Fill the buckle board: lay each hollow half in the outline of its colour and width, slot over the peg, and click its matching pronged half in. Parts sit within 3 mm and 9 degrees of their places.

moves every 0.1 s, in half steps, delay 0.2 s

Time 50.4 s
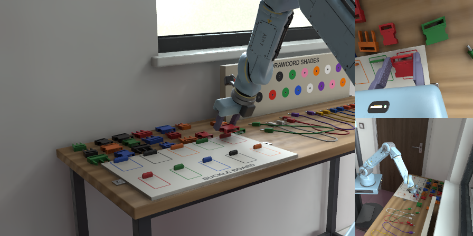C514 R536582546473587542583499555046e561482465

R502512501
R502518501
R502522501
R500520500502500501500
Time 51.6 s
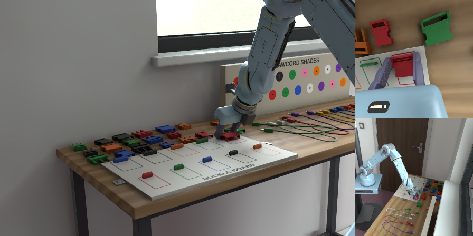C514 R536588547473586542584499555049e563485469

R500500500
R500498500
R502486501
R497474503
R470466511502500501500
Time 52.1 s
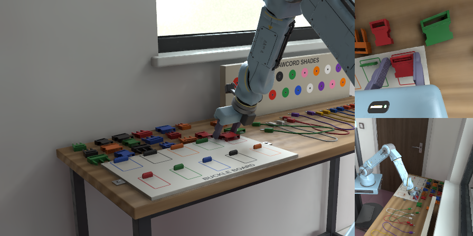C514 R536587546473586542584499555053e563484469

R439468518502498501500
R417476522503496503500
R407486525506494505500
R407492525506494505500
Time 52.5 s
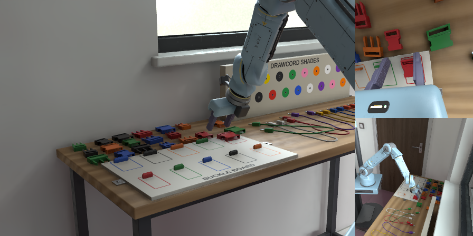C514 R527580549472586543583499556053e554486465

R405494525506494505500
R405498525506494505500
R406502527507494504500
R406504527507494504500
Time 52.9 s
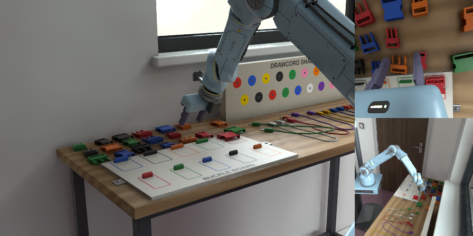C514 R507579555467583545580500560053e542494465

R407506525506494507500
R412512526506494507500
R421516523507494504500
R446516516505494503500
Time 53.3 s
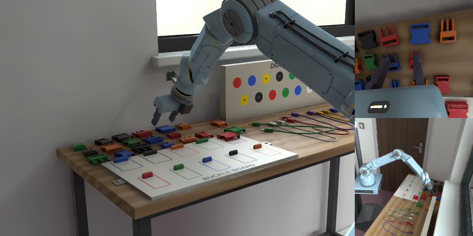C514 R486580560462579547578500563053e532508467

R469514509503496503500
R487508506
hold
hold
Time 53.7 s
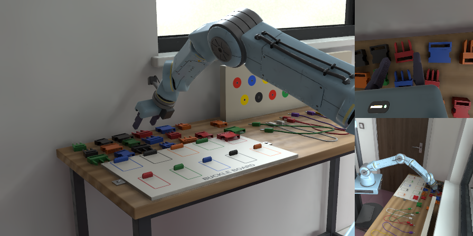C514 R476583563459577548575499566053e529515469

hold
R502510501
R502522501502500499500
R502528501
